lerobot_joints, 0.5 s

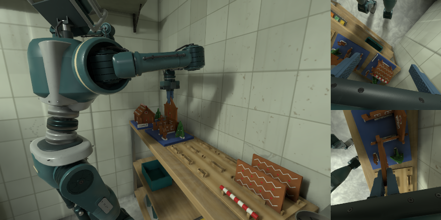R joints 99 37 -96 95 -84 89 -10, 488 -159 243, 2 -2 -100, 92 -38 2, 7. L joints -20 141 58 116 -38 88 -120, 308 159 446, 0 0 -100, 0 100 0, 110. Torso joints 451. Base. Camera -226 -685 385, 77 60 -22, 62 -79 0
{"right_j1.pos": 99.0, "right_j2.pos": 36.8, "right_j3.pos": -96.0, "right_j4.pos": 95.0, "right_j5.pos": -84.3, "right_j6.pos": 89.0, "right_j7.pos": -9.8, "right_grip.pos": 6, "left_j1.pos": -20.4, "left_j2.pos": 140.6, "left_j3.pos": 57.9, "left_j4.pos": 115.8, "left_j5.pos": -37.8, "left_j6.pos": 88.4, "left_j7.pos": -120.0, "left_grip.pos": 100, "t1.pos": 451.4, "forward.pos": 0.0, "left.pos": 0.0, "turn_left.pos": 0.0}

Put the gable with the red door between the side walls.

{"right_j1.pos": 94.1, "right_j2.pos": 20.3, "right_j3.pos": -96.0, "right_j4.pos": 82.5, "right_j5.pos": -85.5, "right_j6.pos": 85.8, "right_j7.pos": -6.7, "right_grip.pos": 0, "left_j1.pos": -20.4, "left_j2.pos": 140.6, "left_j3.pos": 57.9, "left_j4.pos": 115.8, "left_j5.pos": -37.7, "left_j6.pos": 88.3, "left_j7.pos": -120.0, "left_grip.pos": 100, "t1.pos": 451.4, "forward.pos": -0.1, "left.pos": -0.2, "turn_left.pos": 0.0}
